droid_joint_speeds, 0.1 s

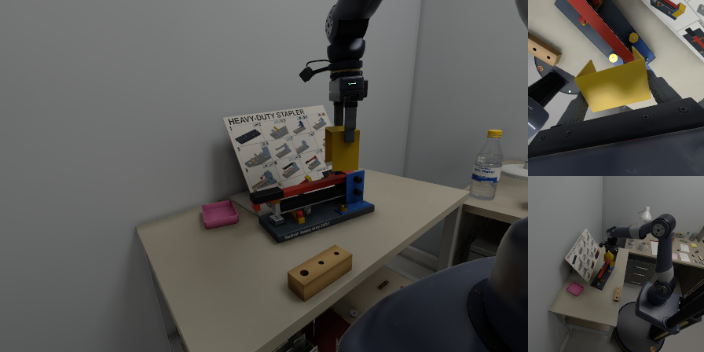R joints 13 31 85 0 64 -80, 500 -99 219, 0 0 -100, 92 -40 0, 86. Torso joints 537. Camera 24 268 318, 90 -31 -31, -35 -93 -8

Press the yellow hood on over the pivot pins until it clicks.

[0.28, 0.31, -0.51, 0.04, 0.17, -1.54, 0.30, 0.000]
